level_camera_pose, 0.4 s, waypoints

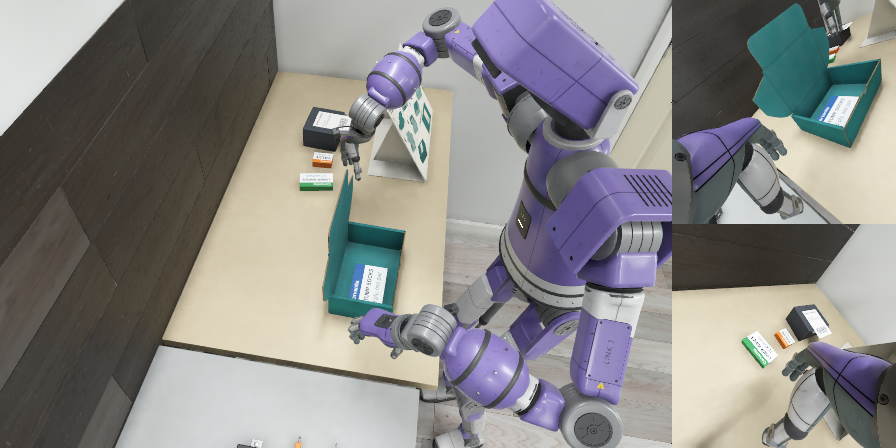R 59 998 1059, 9 96 -27, -29 29 91, 76, tips 15 1 124, 21 92 125, 4 92 125, -13 93 122. L 106 1010 539, -1 100 1, 77 1 -64, 62, tips 15 -8 125, 21 -85 126, 4 -86 125, -13 -86 122. Base. Camera 1147, 1 76 65, 100 -1 0
R515750515509596473471529591076t500500500i500500500m500500500r500500500 L527752385499600501577501436062t500500500i500500500m500500500r500500500 B500500500

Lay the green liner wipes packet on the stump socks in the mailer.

R497749527503599487486513598076
